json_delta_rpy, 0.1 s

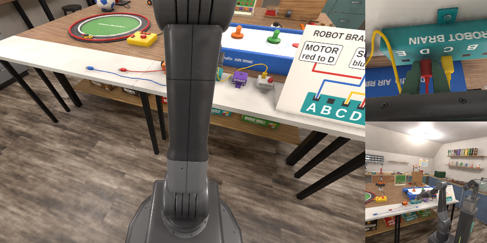R 621 -102 57, 66 -18 -73, 28 96 1, 16. Base. Camera -92 3 457, 66 3 -75, 4 -100 0

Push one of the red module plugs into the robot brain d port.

{"arm": {"position": {"x": -0.1, "y": -0.3, "z": -0.7}, "grip": 0.00}}
